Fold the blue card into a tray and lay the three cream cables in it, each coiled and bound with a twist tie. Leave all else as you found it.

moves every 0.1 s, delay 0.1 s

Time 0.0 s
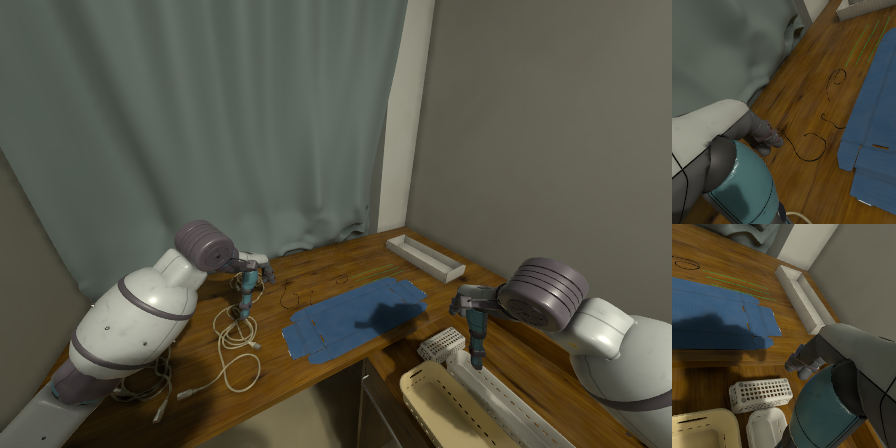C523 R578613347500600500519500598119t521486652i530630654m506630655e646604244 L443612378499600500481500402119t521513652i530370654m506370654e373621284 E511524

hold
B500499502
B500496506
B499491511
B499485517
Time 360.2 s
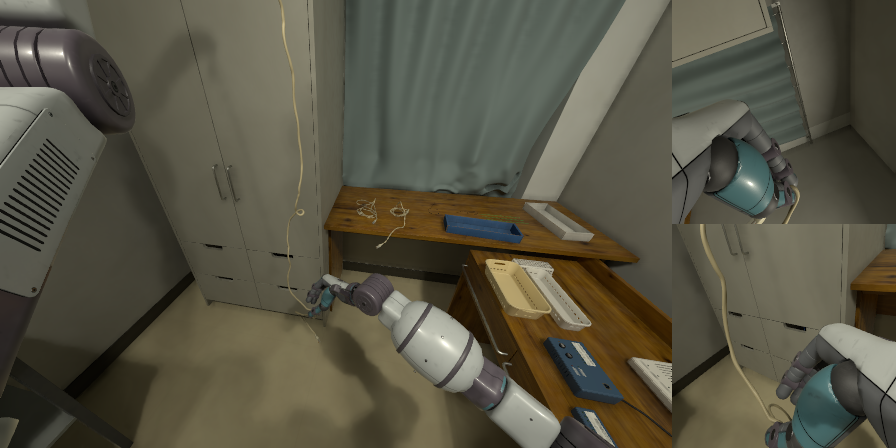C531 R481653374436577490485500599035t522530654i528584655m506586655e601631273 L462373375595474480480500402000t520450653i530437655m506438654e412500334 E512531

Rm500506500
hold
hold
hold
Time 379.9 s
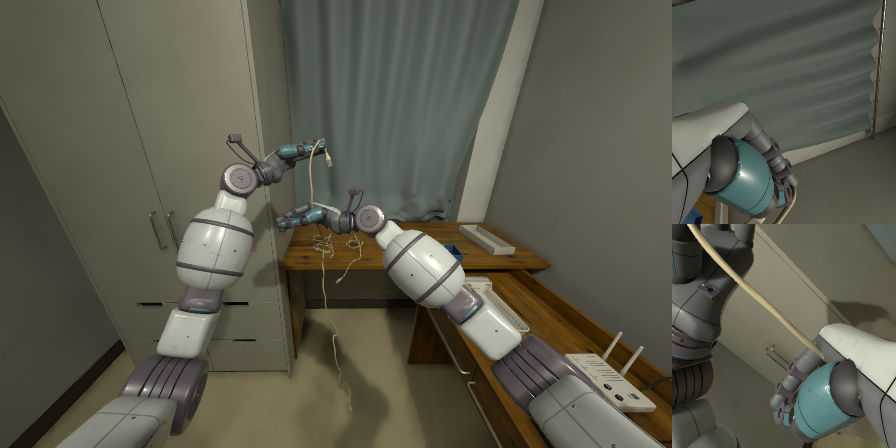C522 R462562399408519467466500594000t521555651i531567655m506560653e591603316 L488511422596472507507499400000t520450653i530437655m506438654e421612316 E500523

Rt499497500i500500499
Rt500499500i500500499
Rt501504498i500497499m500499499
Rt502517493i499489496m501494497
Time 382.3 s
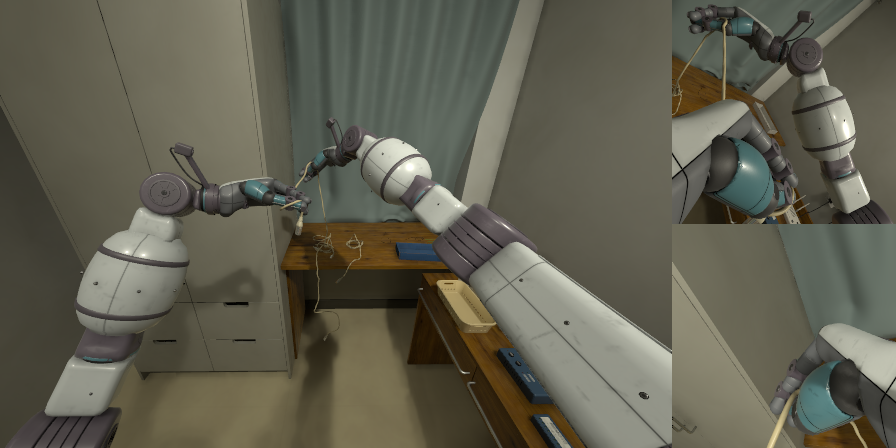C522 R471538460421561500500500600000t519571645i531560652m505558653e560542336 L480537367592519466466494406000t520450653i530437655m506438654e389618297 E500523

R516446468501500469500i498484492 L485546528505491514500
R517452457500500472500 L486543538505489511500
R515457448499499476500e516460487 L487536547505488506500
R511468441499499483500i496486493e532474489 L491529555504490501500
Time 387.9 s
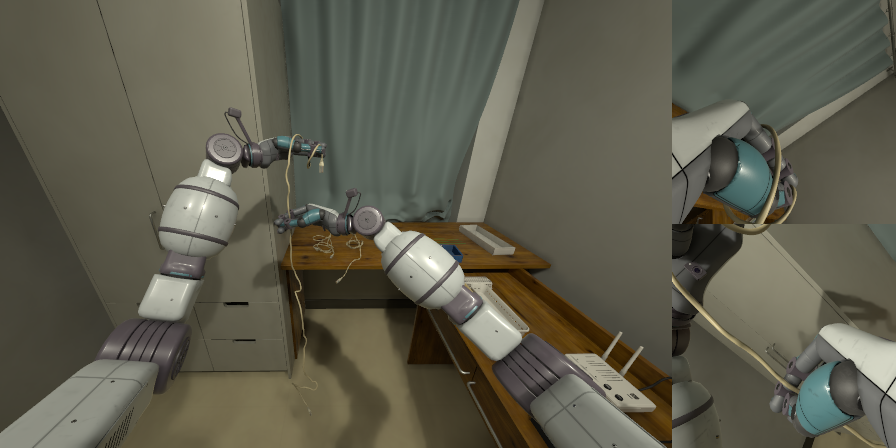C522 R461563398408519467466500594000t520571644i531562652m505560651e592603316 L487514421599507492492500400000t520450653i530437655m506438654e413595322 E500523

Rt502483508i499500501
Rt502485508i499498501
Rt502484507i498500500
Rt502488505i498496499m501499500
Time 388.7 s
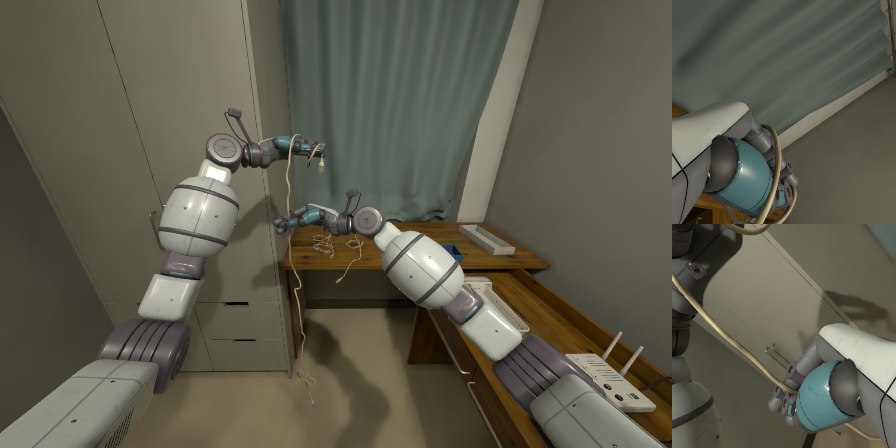C522 R461563398408519467466500594000t520570646i532563655m506559654e592603316 L487514421599507492492500400000t520450653i530437655m506438654e413595322 E500523

hold
R499499499
hold
hold
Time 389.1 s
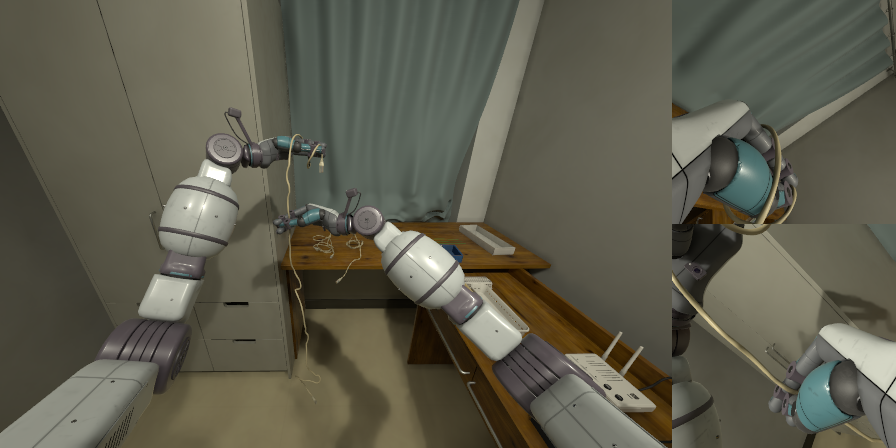C522 R461563398408519467466500594000t520570646i532563655m506559654e592603316 L487514421599507492492500400000t520450653i530437655m506438654e413595322 E500523

hold
hold
hold
hold
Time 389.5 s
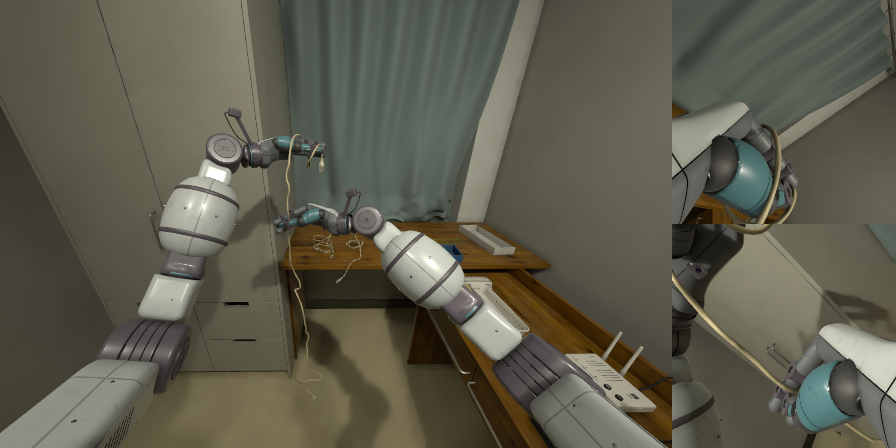C522 R461562398408519467466500594000t520570646i532563655m506559654e592603316 L487514421599507492492500400000t520450653i530437655m506438654e413595322 E500523

hold
hold
hold
hold
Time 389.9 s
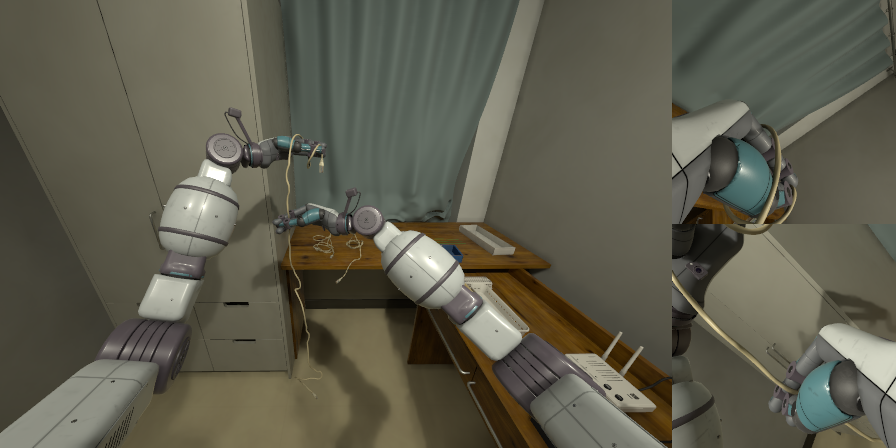C522 R461562398408519467466500594000t520570646i532563655m506559654e592603316 L487514421599507492492500400000t520450653i530437655m506438654e413595322 E500523

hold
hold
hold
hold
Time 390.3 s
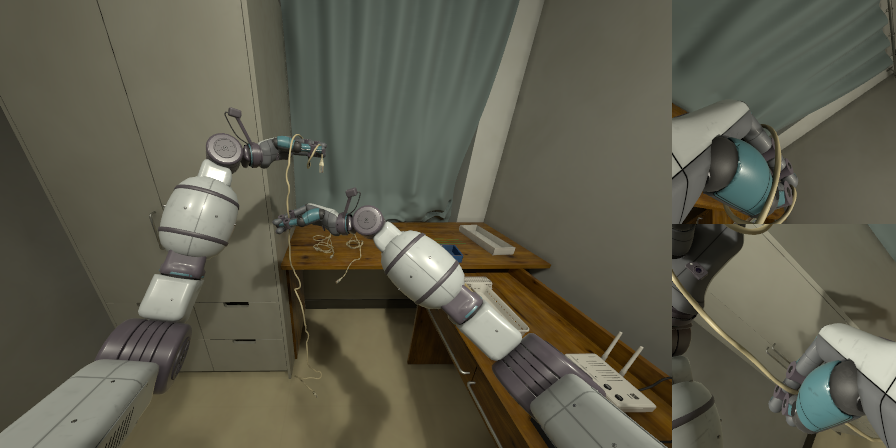C522 R461562398408519467466500594000t520570646i532563655m506559654e592603316 L487514421599507492492500400000t520450653i530437655m506438654e413595322 E500523

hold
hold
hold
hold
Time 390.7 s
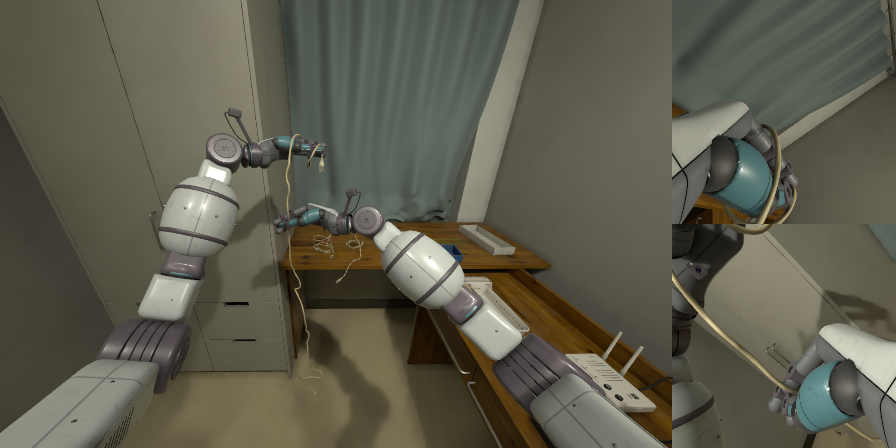C522 R461562398408519467466500594000t520570646i532563655m506559654e592603316 L487514421599507492492500400000t520450653i530437655m506438654e413595322 E500523

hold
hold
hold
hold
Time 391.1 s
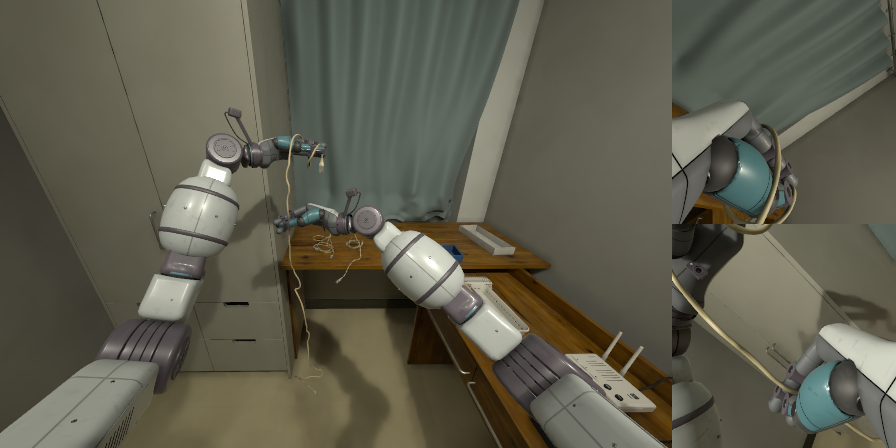C522 R461562398408519467466500594000t520570646i532563655m506559654e592603316 L487514421599507492492500400000t520450653i530437655m506438654e413595322 E500523

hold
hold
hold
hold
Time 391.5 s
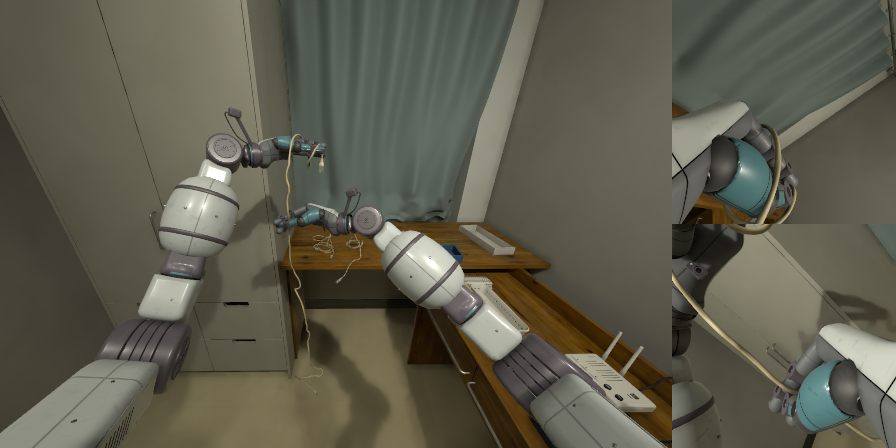C522 R461562398408519467466500594000t520570646i532563655m506559654e592603316 L487514421599507492492500400000t520450653i530437655m506438654e413595322 E500523

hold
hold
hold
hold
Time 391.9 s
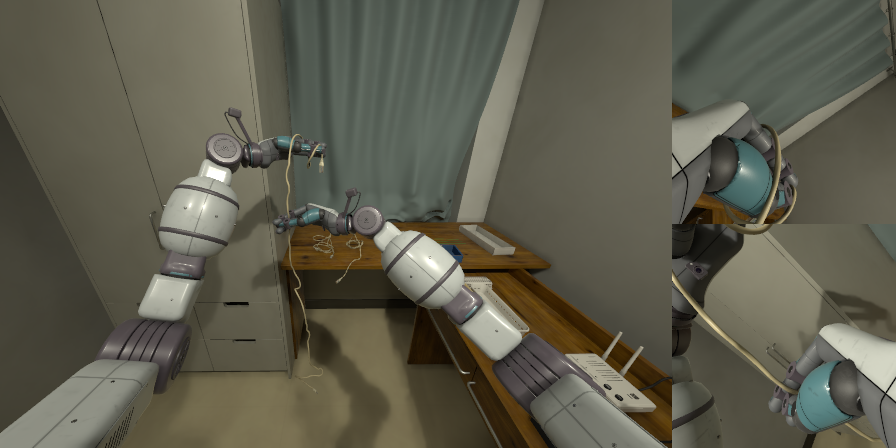C522 R461562398408519467466500594000t520570646i532563655m506559654e592603316 L487514421599507492492500400000t520450653i530437655m506438654e413595322 E500523

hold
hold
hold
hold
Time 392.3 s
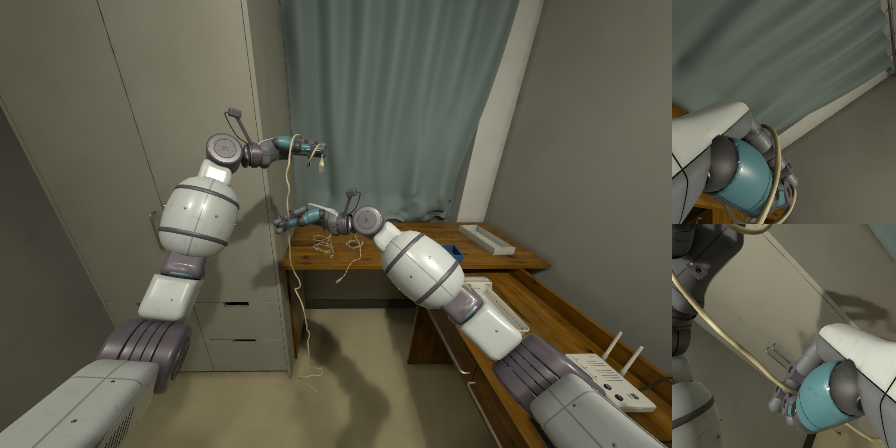C522 R461562398408519467466500594000t520570646i532563655m506559654e592603316 L487514421599507492492500400000t520450653i530437655m506438654e413595322 E500523

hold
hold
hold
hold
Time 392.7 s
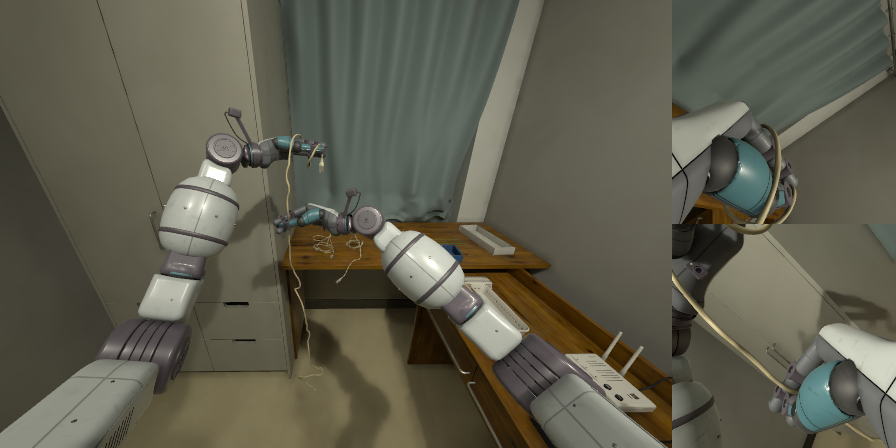C522 R461562398408519467466500594000t520570646i532563655m506559654e592603316 L487514421599507492492500400000t520450653i530437655m506438654e413595322 E500523

Rt502491504i499495497
Rt502484506i498501499m500506500
Rt501473507i499511500m500511501
Rt501469507i499514501m500515501
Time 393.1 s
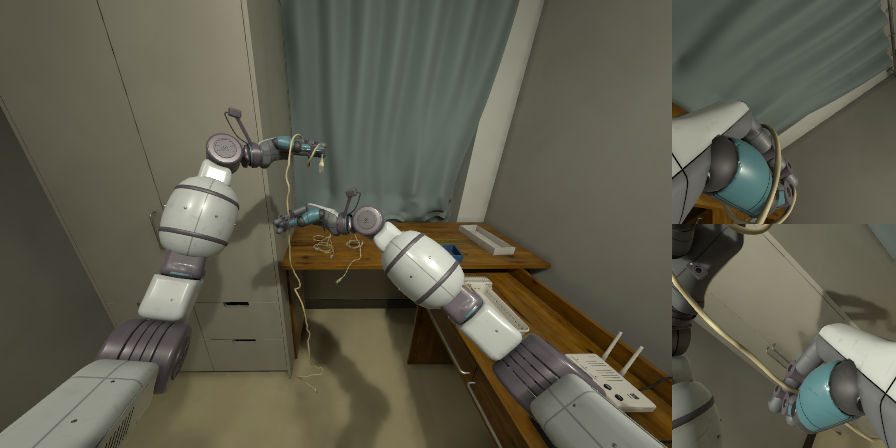C522 R461562398408519467466500594000t520570646i532562654m505559653e592603316 L487514421599507492492500400000t520450653i530437655m506438654e413595322 E500523

Rt501467508i499516501m500513501
Rm500514503
Ri499516504m500514504
Rm500515504
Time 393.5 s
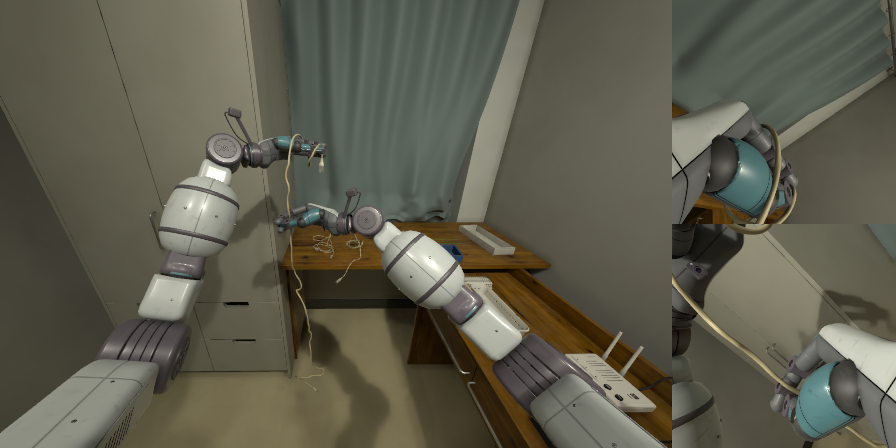C522 R461562398408519467466500594000t520571642i531562650m505563650e592603316 L487514421599507492492500400000t520450653i530437655m506438654e413595322 E500523

Rm500515504
Rm500515505
Rm500514505
hold
